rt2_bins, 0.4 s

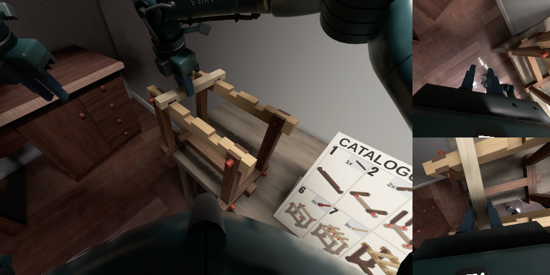R 530 56 1090, 22 -15 -96, -74 -67 -6, 28. L 445 350 1127, 26 0 -97, 0 -100 0, 26. Base. Head 0 48. Camera 108 0 1353, 67 0 -74, 0 -100 0

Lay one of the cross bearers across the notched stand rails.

0 130 131 125 95 163 126 255 128 128 128 128 128 128 193 128 128 128 128 128
